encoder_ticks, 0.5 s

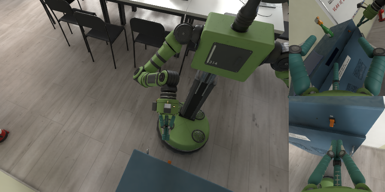R joints 34 33 -24 134 -153 84 3, 545 -137 1200, 85 27 -46, 47 -79 40, 2. L joints 10 49 44 143 -77 69 -8, 374 220 1377, 69 -72 -7, -72 -67 -17, 102. Torso joints 857. Camera 736 -135 1784, -48 -22 -85, -39 92 -2
2434,2418,1778,3568,305,3009,2080,2,2164,2604,2547,3679,1170,2828,1957,102,857

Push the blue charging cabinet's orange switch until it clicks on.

2509,2339,1646,3469,183,3046,2124,0,2163,2602,2548,3679,1171,2829,1955,102,858
